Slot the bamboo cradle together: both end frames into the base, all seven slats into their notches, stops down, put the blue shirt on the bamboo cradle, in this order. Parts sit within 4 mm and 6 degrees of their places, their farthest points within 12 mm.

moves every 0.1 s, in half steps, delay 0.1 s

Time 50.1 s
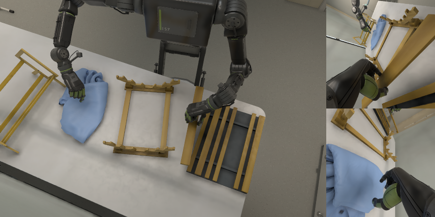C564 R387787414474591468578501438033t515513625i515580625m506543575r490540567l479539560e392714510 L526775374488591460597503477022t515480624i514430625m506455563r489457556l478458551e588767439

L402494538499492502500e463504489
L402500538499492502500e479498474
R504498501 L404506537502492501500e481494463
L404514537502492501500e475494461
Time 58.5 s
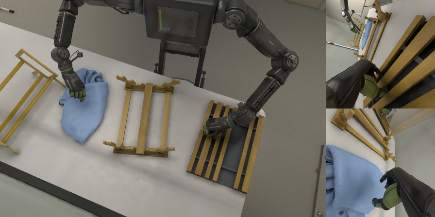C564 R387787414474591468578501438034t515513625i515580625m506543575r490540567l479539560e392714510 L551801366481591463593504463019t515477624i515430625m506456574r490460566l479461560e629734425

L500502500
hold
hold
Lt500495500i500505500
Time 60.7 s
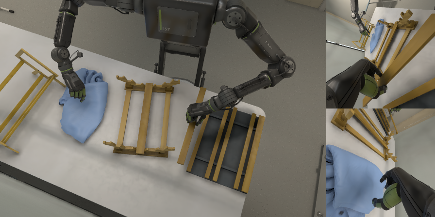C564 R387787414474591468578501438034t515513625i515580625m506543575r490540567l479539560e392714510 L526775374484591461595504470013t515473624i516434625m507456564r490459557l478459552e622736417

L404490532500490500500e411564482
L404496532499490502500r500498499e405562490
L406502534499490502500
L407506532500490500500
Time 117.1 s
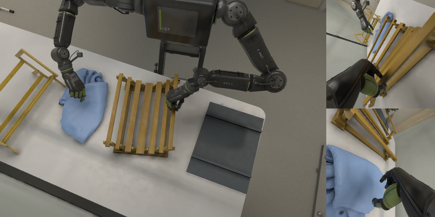C564 R387787414474591468578501438034t515513625i515580625m506543575r490540567l479539560e392714510 L507776391492591459599504490007t515469624i516440625m507455563r490457556l478458551e610731399

L502514504494500501500
L502518504494500501500
L503518502
L502512497
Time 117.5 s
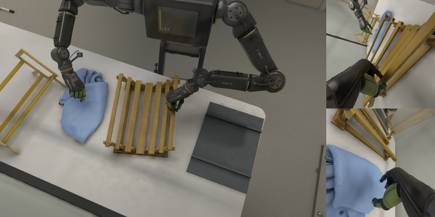C564 R387787414474591468578501438034t515513625i515580625m506543575r490540567l479539560e392714510 L506779391492590456599504490007t515469624i516440625m507455563r490457556l478458551e610733401

L500506493
L502506494
L501506498502500501500
L503506502503498500500
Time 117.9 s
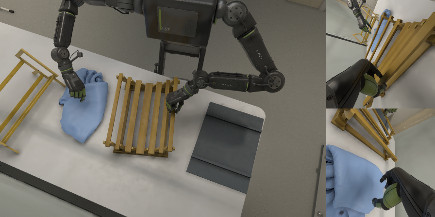C564 R387787414474591468578501438034t515513625i515580625m506543575r490540567l479539560e392714510 L506782390492589456599504490007t515469624i516440625m507455563r490457556l478458551e610734401

L502506504503500500500t501487496i502512496
L502504504t500496499i500504499
Lt500501500i500499500
Lt501503500i500497500
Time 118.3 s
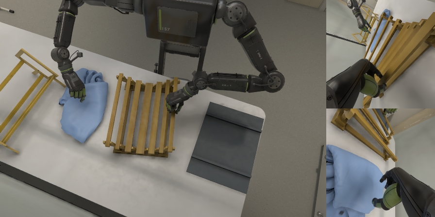C564 R387787414474591468578501438034t515513625i515580625m506543575r490540567l479539560e392714510 L506783391492590457599504490007t515469624i515439625m507455563r490457556l478458551e610734402

Lt501503500i500497500
hold
Lt500501500i500498500m500500502r500501502l500501501
Lm500501506r500502504l501502503
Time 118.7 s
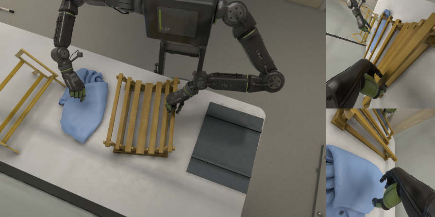C564 R387787414474591468578501438034t515513625i515580625m506543575r490540567l479539560e392714510 L506783391492590457599504490012t516473624i515436625m507455563r490457556l478458551e610734402

Li500498500m500502507r500501503l501502506
Lm499501507r500501506l500500504
Lm499500505l500500502
Lr500500504l500500502
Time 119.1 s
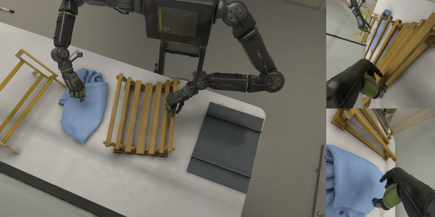C564 R387787414474591468578501438034t515513625i515580625m506543575r490540567l479539560e392714510 L506783391492590457599504490013t516473624i515433625m506457571r490459562l478460556e610734402

Lm500500502r500500502
Lm500500502r500500502l500500502
hold
Lm500499501
L504496501r500501501l501500501
hold
L502498501l501501501
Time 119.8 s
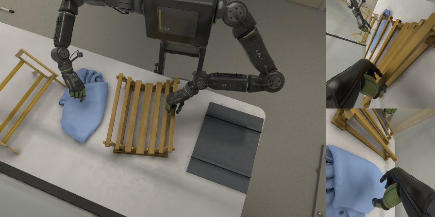C564 R387787414474591468578501438034t515513625i515580625m506543575r490540567l479539560e392714510 L507783391492590457599504490013t516473624i515433625m506457574r490459566l478460559e610734402

hold
hold
R509502505 L504488498
R515510509 L506476495t499507500i499494500
R520530513 L516460489t499518500i499483500
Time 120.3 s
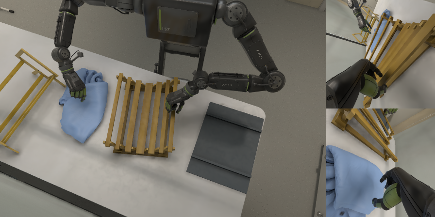C564 R388788415474591468578501438034t515513625i515580625m506543575r490540567l479539560e392714510 L507781390492590457599504490013t516473624i515433625m506456574r490460566l479461560e610734401

R520548513503500500500 L529452485
R513560510 L559464479t500511500e555444510
R505562504 L587482479e580432534
R503550502 L601496480e587428551
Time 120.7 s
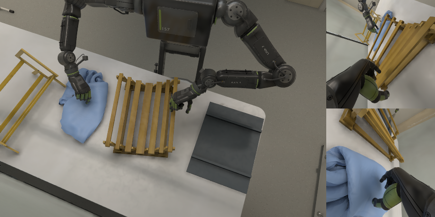C564 R391799417474592469578501438034t515513625i515580625m506543575r490540567l479539560e393717510 L516774387492590457599504490039t515490624i514416625m506456574r490460566l479461560e617725401

R503532502 L603502481
R502522501 L603504481
R500514500t500506500i499495500 L601504480500498500500
R502508501i500495500 L587506481
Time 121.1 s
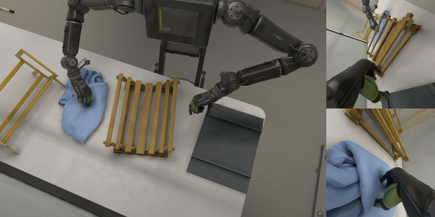C564 R392806417474591469579501438033t515514625i515580625m506543575r490540567l479539560e395724508 L539774383492590457599504490040t515491624i514416625m506456574r490460566l479461560e634709415

Ri500495500 L571504484
R499502502500500500500t501505500i501495500 L547502488
Ri500495500 L528502494
Rt501505500i500494500 L512500497500500500500
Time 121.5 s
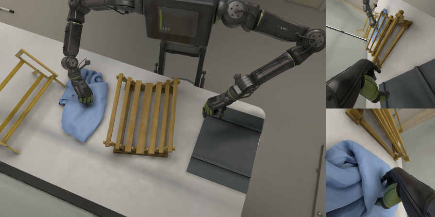C564 R392807417474591468579501438026t514518625i515576626m506543574r490540567l479539560e395725508 L552775380492590458599504491040t515491624i514416625m506456574r490460566l479461560e641700425

Rt501505500i500494500
Rt501506500i501494500
R500500500t501507500i501493500
Rt501507499i501493499
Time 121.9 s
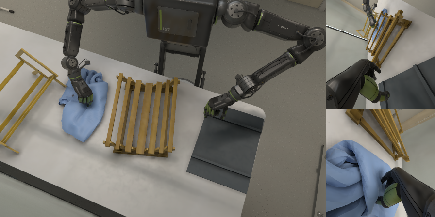C564 R392807417474591469579501438022t514521625i515573626m506543574r490540567l479539560e395725508 L553775380492590458599504491040t515491624i514416625m506456574r490460566l479461560e641699426

Rt500508499i500492499
Rt501508499
Ri500498500
Rt502509498i502491498m500500499r500500499l500500499
Rt503522493i504477493m500500497r500500497l500500497
Rt505533487i506466487
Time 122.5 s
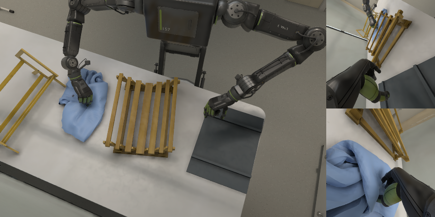C564 R392807417474591469579501438015t514526625i515570626m506543574r490540566l479539560e395725508 L553775380492590458599504491040t515491624i514416625m506456574r490460566l479461560e641699426

Rt505532486i505469486m500500497r500500497l501500497
Rm500500497r500500497l501500497
Rt504527488m500500497r500500497
R499500502i504476489m500500497r500500497l500500498
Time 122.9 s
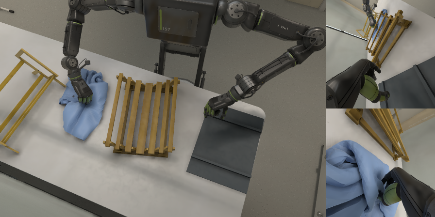C564 R392806417474591468579501438000t514536622i516557623m506543570r490540562l479539556e395725508 L553775380492590458599504491040t515491624i514416625m506456574r490460566l479461560e641699426

Rt505528487i505475488m500500497r500500497l500500498
R500498500i505474487m500500497l500500498
R502496501t505529487i505473487m500500497r500501497l500501498
R500496500m500500497
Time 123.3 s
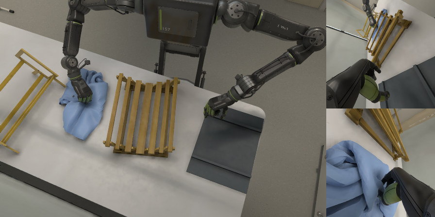C564 R392806417474591469578501438000t514537622i516556623m506543566r490540559l479539553e395725508 L553775380492590458599504491040t515491624i514416625m506456574r490460566l479461560e641699426

R500496500t505530486m500501498l500501499
R500496500t505531485i506472485m500501498r499501499l500501499
Rm500501499
Rr500502499l500501499
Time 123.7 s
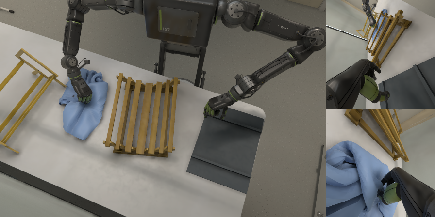C564 R392805417474591469579501438000t514537623i516556624m507544563r490541557l478541551e395724508 L553775380492590458599504491040t515491624i514416625m506456574r490460566l479461560e641699426

Rt505531485
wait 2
R500500500i506471485 L502500501
hold
R500500500t505532485 L500500500
hold
Ri506471484
Rt505533484i506470484
hold
R500498500
R500496500
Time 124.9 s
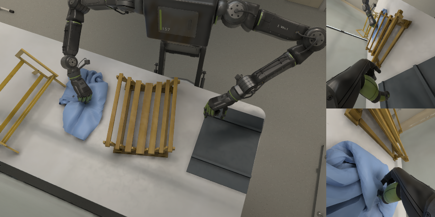C564 R392805417474591469578501438000t514537624i516556625m507545563r490543556l478542551e395724508 L553776380492590458599504491040t515491624i514416625m506456574r490460566l479461560e641699426

R500492500i506469483
R500484500
R500474500
R500460500502496501500
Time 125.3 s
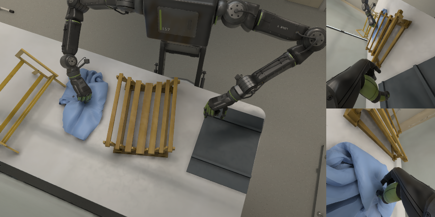C564 R391803417474591469578501438000t514537624i516556625m507545563r490543556l478542551e395723509 L553776380492590458599504491040t515491624i514416625m506456574r490460566l479461560e641699426

R503440500502492501500e483454502
R504418498502492501500e485448509
R508404496503490502500e501478516
R509396495506488502500e512510517
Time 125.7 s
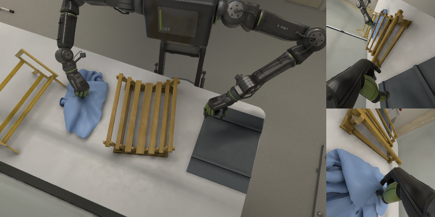C564 R392789417475592469582503442000t514537624i516556625m507545563r490543556l478542551e392714510 L553776380492590458599504491040t515491624i514416625m506456574r490460566l479461560e641699426

R515394491506488502500e508514506
R518394486505488504500t505533483e497506490
R525396481503488502500e486488482
R531400476504488501500
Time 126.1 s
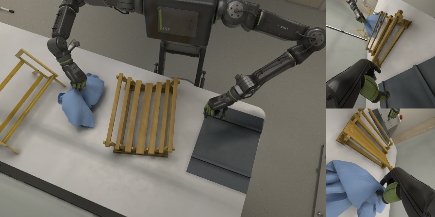C564 R395766414476592470587506450000t514538624i516556625m507545563r490543556l478542551e393716512 L553776380492590458599504491040t515491624i514416625m506456574r490460566l479461560e641699426

R539404472506488502500
R543406467506486502500
R549410462506486502500
R554416459504486501500
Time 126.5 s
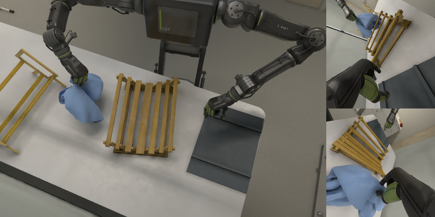C564 R403745408477593471591509459000t514538624i516556625m507545563r490543556l478542551e387708503 L553776380492590458599504491040t515491624i514416625m506456574r490460566l479461560e641699426

R559420457504488501500
R561424456504488501500
R559432457503488502500
R552446462503490502500
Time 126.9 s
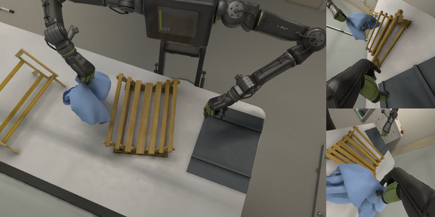C564 R416728398478594473594512469000t514538624i516556625m507545563r490543556l478542551e382689488 L553776380492590458599504491040t515491624i514416625m506456574r490460566l479461560e641699426

R540458470502492501500
R525472484500494500500e503476470 L500498503
R512486494e501494486
R504494501
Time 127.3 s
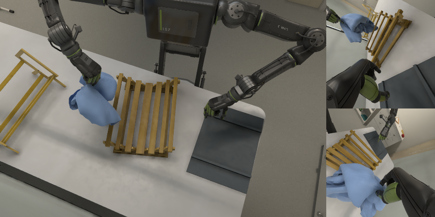C564 R424721392479594473595514474000t514538624i516556625m507545563r490543556l478542551e382676478 L553776380492590458599504491040t515491624i514416625m506456574r490460566l479461560e641699426

hold
hold
hold
hold
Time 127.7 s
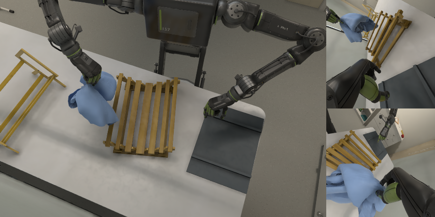C564 R424721392479594473595514474000t515538624i516556625m507545563r490543556l478542551e382676477 L553776380492590458599504491040t515491624i514416625m506456574r490460566l479461560e641699426

hold
hold
hold
hold
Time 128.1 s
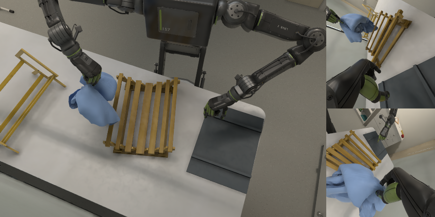C564 R424721392479594473595514474000t515538624i516556625m507545563r490543556l478542551e382676477 L553776380492590458599504491040t515491624i514416625m506456574r490460566l479461560e641699426

R500496503
hold
hold
hold
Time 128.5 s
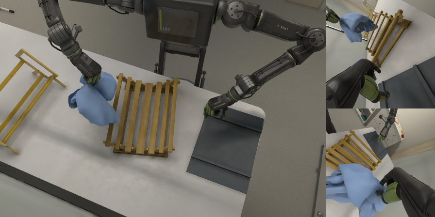C564 R424721392479594473595514474000t515538624i516556625m507545563r490543556l478542551e382676477 L553776380492590458599504491040t515491624i514416625m506456574r490460566l479461560e641699426

hold
hold
hold
hold
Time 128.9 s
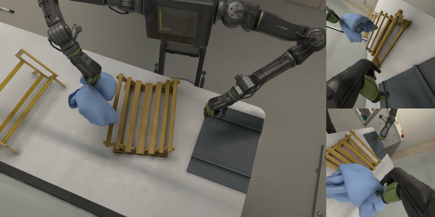C564 R424720392479594473595514474000t515538624i516556625m507545563r490543556l478542551e382676477 L553776380492590458599504491040t515491624i514416625m506456574r490460566l479461560e641699426

hold
hold
hold
hold
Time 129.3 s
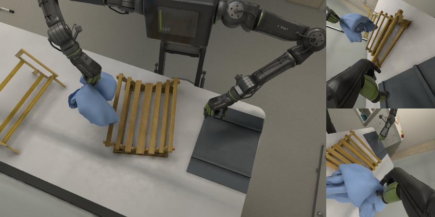C564 R424720392479594473595514474000t515538624i516556625m507545563r490543556l478542551e382676477 L553776380492590458599504491040t515491624i514416625m506456574r490460566l479461560e641699426

hold
hold
hold
hold
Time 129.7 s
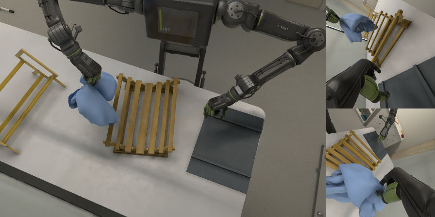C564 R424720392479594473595514474000t515538624i516556625m507545563r490543556l478542551e382676477 L553776380492590458599504491040t515491624i514416625m506456574r490460566l479461560e641699426

hold
R510498503
R523500500
R542502497498500499500
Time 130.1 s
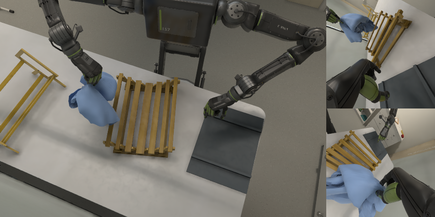C564 R425721392479594473595514473000t515538624i516556625m507545563r490543556l478542551e382676477 L553776380492590458599504491040t515491624i514416625m506456574r490460566l479461560e641699426

R561504496497500498500
R580504494494498498500
R593506491492500497500
R600508491492500497500
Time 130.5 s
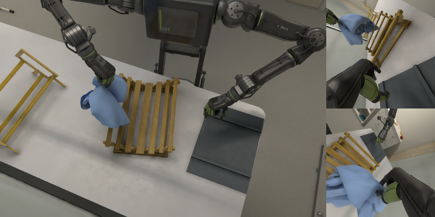C564 R440722390480593470596512473000t514538624i516556625m507545563r490543556l478542551e384671472 L553776380492590458599504491040t515491624i514416625m506456574r490460566l479461560e641699426

R603508491492500497500
R603510491492500497500e534448430
R600514491492500497500e540452425
R592530495492502497500e553456417
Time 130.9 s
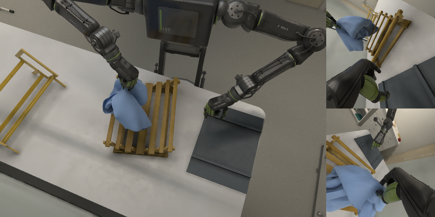C564 R462725388481592465596509472000t514538624i516556625m507545563r490543556l478542551e390659458 L553776380492590458599504491040t515491624i514416625m506456574r490460566l479461560e641699426

R582550498494504498500e550476412
R560572504497506498500e533522412
R538586506497510498500e511566420
R513594510497512500500
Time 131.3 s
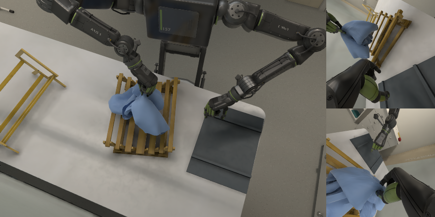C564 R478738387480591463594508468000t514538624i516556625m507545563r490543556l478542551e400655439 L553776380492590458599504491040t515491624i514416625m506456574r490460566l479461560e641699426

R494596511497512500500e507568452
R487598513500512500500e527526452
R489578511502510501500e540500455
R495536506e525494474
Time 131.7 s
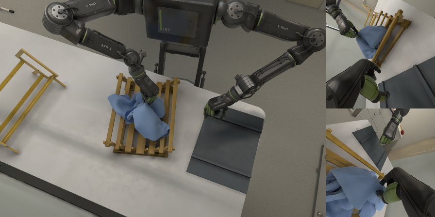C564 R477759390476591465591508460000t514538624i516556625m507545563r490543556l478542551e403668426 L553776380492590458599504491040t515491624i514416625m506456574r490460566l479461560e641699426

R499506502e508496493
Re500498500
hold
hold
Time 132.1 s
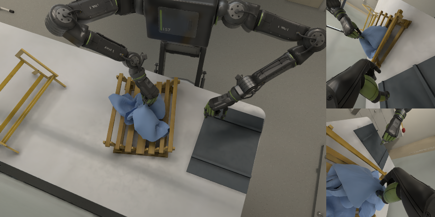C564 R476762390476591466591509458000t514538624i516556625m507545563r490543556l478542551e407667423 L553776380492590458599504491040t515491624i514416625m506456574r490460566l479461560e641699426

R499498502
hold
R499498502
hold
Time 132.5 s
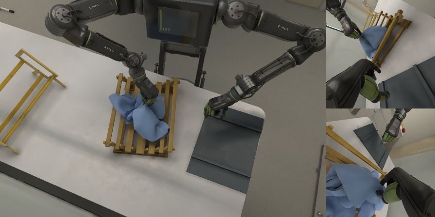C564 R476762390476591466591509458000t514538624i516556625m507545563r490543556l478542551e407668423 L553776380492590458599504491040t515491624i514416625m506456574r490460566l479461560e641699426

hold
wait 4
R498502503 L499502502
R498514503e500514500 L499514502e500516497
R499532502e503530500 L499530502e498532499
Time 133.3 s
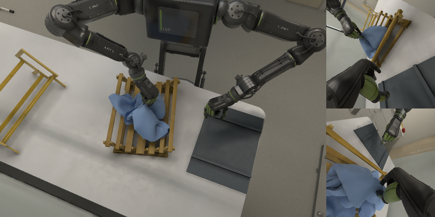C564 R476763390476591465591509459000t514538624i516556625m507545563r490543556l478542551e406668423 L553776380492590458599504491040t515491624i514416625m506456574r490460566l479461560e641699426

R499544502e501544498 L498544503e498546499
R499548502e500550497 L499548504e498546496
R499548502e500548497 L500548503e498544496
R498544503e500546500 L499542502e498546499
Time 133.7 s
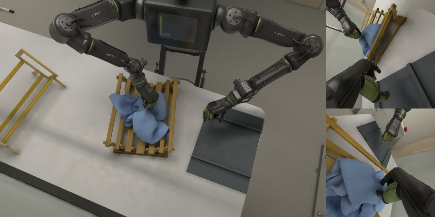C564 R476773390476591466591509458000t514538624i516556625m507545563r490543556l478542551e407677423 L553787380492590458599504491040t515491624i514416625m506456574r490460566l479461560e641708425

R498538503e500542500 L498538503e500544500
R500536503e500538500 L498534503e500540500
R500536503e502538501 L499536502e500540500
R499532502e502532504 L499532502e502540504
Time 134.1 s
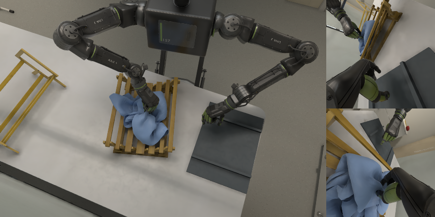C564 R476782390476591466591509458000t514538624i516556625m507545563r490543556l478542551e407686423 L553796380492590458599504491040t515491624i514416625m506456574r490460566l479461560e641717425

R499518502e502518504 L499518502e502526504
Re502506501
L500496500
hold
